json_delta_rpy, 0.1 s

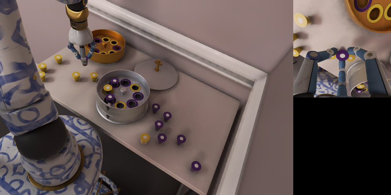R 429 220 90, 1 0 -100, 26 -97 0, 28, tips 0 -21 146, 20 11 146, -19 11 146. Base. Camera -44 -277 664, 60 23 -77, 51 -85 14

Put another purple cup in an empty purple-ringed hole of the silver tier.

{"arm": {"position": {"x": 1.8, "y": -18.1, "z": 10.4}, "rotation": {"roll": 0.1, "pitch": -0.1, "yaw": -2.4}, "grip": 0.10}}
